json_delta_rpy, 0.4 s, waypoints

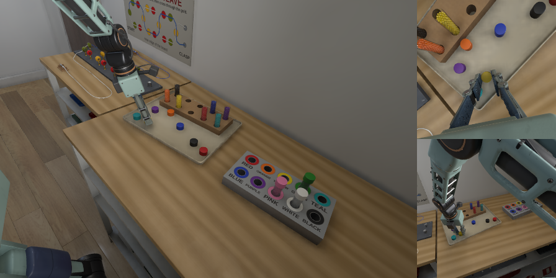R 435 418 31, 26 -2 -97, -9 -100 -1, 27. Base. Camera 287 -248 517, 41 64 -65, 89 -45 10

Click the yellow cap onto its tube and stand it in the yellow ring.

{"arm": {"position": {"x": 1.5, "y": 0.3, "z": 17.5}, "grip": 0.00}, "base": {"forward": 0.1, "left": -0.1, "turn_left": 0.0}}
